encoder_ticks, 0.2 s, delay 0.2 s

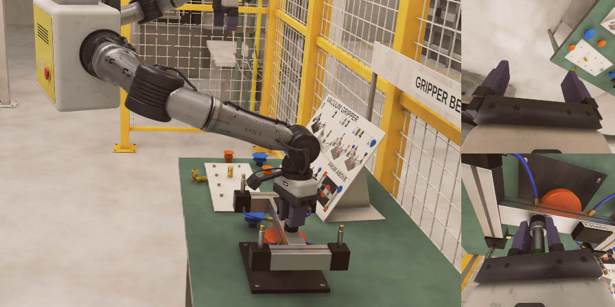R joints 68 99 -88 85 95 -71 163, 305 -719 152, 0 0 -100, -4 100 0, 28. L joints 96 35 -69 78 89 -115 43, 596 245 429, 0 0 -100, 0 -100 0, 94. Torso joints 368. Camera -401 -1733 740, 44 83 -34, 89 -45 6
2825,3173,1046,3012,3133,1241,3900,28,3139,2445,1268,2930,3066,736,2542,94,368

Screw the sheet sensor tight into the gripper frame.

2824,3172,1046,3009,3134,1241,3898,45,3139,2445,1268,2930,3066,736,2542,94,368
